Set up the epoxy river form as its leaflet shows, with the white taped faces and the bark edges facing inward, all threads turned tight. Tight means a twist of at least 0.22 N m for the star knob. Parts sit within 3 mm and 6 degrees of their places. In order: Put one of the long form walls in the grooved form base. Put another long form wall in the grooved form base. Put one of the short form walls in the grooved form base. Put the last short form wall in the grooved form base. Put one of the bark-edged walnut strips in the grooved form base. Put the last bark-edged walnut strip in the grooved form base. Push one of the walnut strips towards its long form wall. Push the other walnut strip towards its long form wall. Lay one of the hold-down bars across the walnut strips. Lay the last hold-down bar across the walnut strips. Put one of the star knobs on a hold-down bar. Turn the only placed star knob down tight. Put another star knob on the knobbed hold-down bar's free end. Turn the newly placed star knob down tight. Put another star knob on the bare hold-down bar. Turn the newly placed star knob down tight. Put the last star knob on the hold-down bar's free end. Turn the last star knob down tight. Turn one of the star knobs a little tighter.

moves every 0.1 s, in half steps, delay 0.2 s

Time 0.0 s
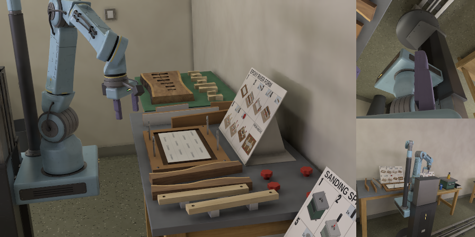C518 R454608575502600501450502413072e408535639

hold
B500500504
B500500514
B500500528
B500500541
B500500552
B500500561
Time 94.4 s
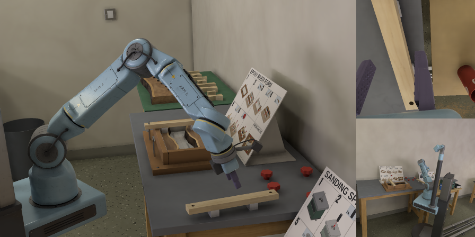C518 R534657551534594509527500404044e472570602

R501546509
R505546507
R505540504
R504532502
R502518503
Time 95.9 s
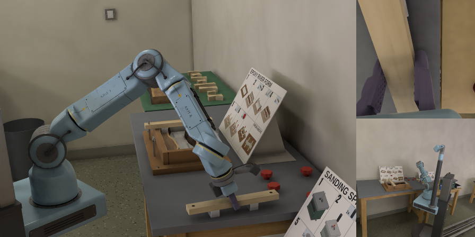C518 R535673554534594509527500404031e477577602

R500482500
R500462500
R500430500
R500406503
R495394511
R491402526
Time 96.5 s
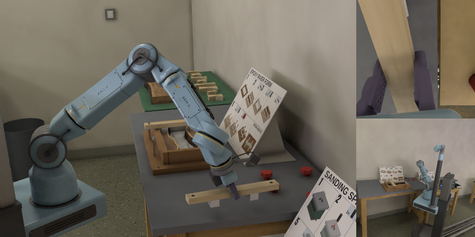C518 R535659554534594509527499404031e471570603

R483428556500502500500
R474460584500504500500
R470484600e450472572
R468496601500502500500
R469500602500504500500
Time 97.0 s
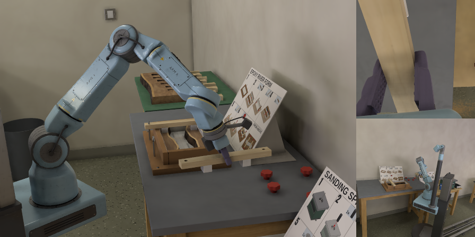C518 R529642572535593508526499403031e457558616

R466500605
R467500606501504502500
R468500603
R468500603500502500500
R466500605500502500500
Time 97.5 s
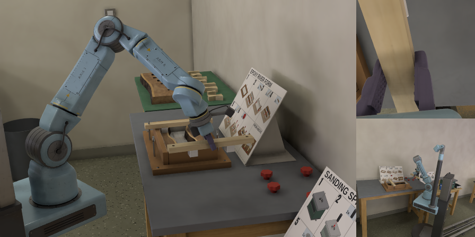C518 R520642600535594507522500403031e442553632

R468498603500504500500e443500555
R468498603500504500500e443504558
R468500603
R468500603500502500500
R468500603500504500500
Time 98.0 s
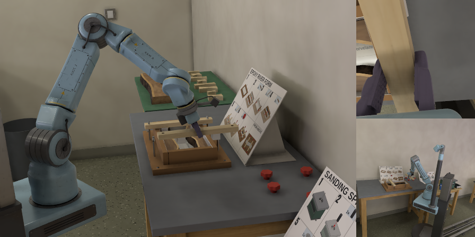C518 R511642629535593506520499402031e426553647

R469502602
R471514591500502500500
R476526573500502500500
R487534544
R496534515
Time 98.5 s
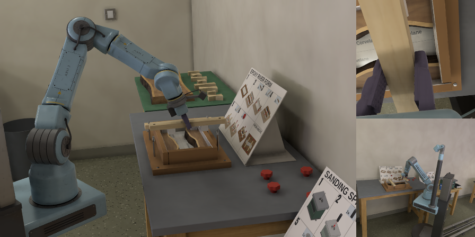C518 R502645654536593505517499401031e413558659

R498522501
hold
R500500500
hold
hold
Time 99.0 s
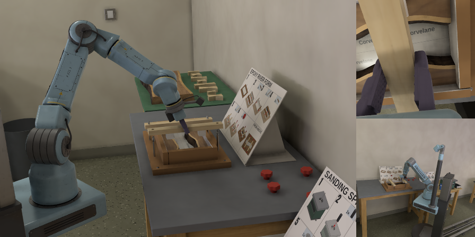C518 R502650656536593505517499401031e414560661

R500504500500502500500
R502508499
R502510499
R500510500
R498506501
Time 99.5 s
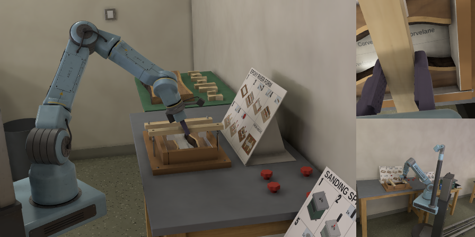C518 R502652656536593505516499401031e415560662

R497502502
R497502500
R499502496
R500504497
R501506502
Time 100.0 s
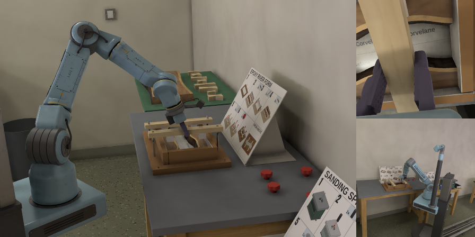C518 R502653656536593505516499401031e416561662

R501506502
hold
hold
R500506500
R500514500
R500518500
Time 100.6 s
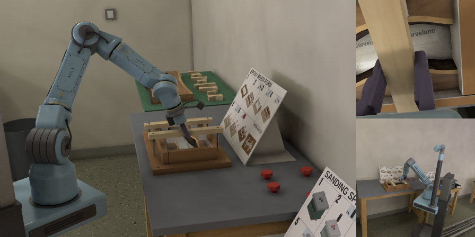C518 R502654656536593505516499401031e416561662

R500516500
R500514500
R500510500
R500508500
R500506500
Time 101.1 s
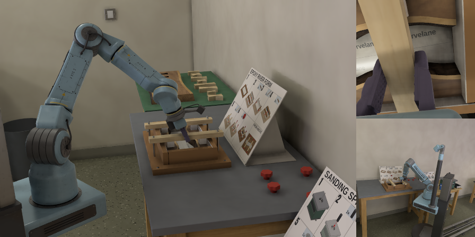C518 R502659656536593505516499401031e418563663

hold
hold
R500502500500500500510
R500502500500500500509
hold
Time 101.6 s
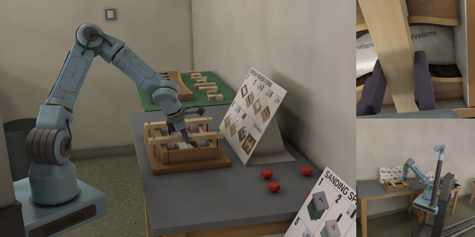C518 R502660656536593505516499401031e419563663

hold
R500496500
R500490497
R500476497
R500458497
